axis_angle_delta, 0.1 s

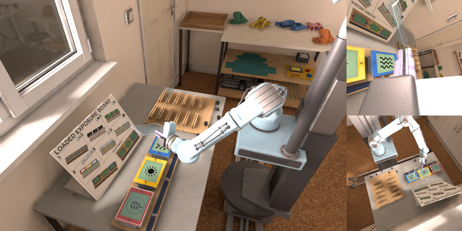R 526 371 960, 85 -49 -20, -3 -43 90, 3. Base. Camera 238 1016 1665, 24 -72 -65, -95 -31 -1

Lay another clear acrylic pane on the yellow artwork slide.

position: -2.1 4.4 -4.3; rotation: -0.56 0.07 0.82 17.0; gripper: 0.1
base: 0.0 0.0 0.0
